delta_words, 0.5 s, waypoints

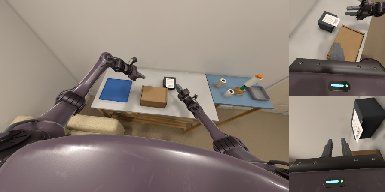R 280 661 503, -39 0 92, 0 100 0, 24. L -7 544 501, 73 67 16, 22 0 -98, 0. Base. Camera 1596, 0 85 52, 100 0 0

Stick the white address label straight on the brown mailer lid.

R left 4 down 80 away 8 tipaway 0 L left 1 down 79 tipaway 0 open 1 B500500500
